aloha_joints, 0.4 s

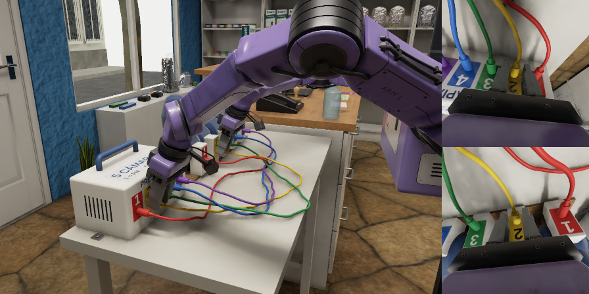R joints 93 38 83 96 47 90 -140, 590 -141 65, 34 -3 -94, 8 100 0, 28. L joints 128 31 30 91 -54 -47 48, 622 243 65, 34 -3 -94, 8 100 0, 28. Torso joints 669. Base. Camera 272 877 428, 29 -90 -32, -95 -30 0
[2.234, 0.536, 0.528, 1.587, -0.936, -0.825, 0.838, 0.30, 1.620, 0.664, 1.444, 1.677, 0.814, 1.567, -2.452, 0.30, 0.669, 0.000, 0.000, 0.000]

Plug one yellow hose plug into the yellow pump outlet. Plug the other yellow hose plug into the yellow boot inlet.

[2.276, 0.550, 0.519, 1.623, -0.930, -0.838, 0.848, 0.30, 1.644, 0.676, 1.446, 1.710, 0.819, 1.592, -2.447, 0.30, 0.669, 0.000, 0.000, 0.000]
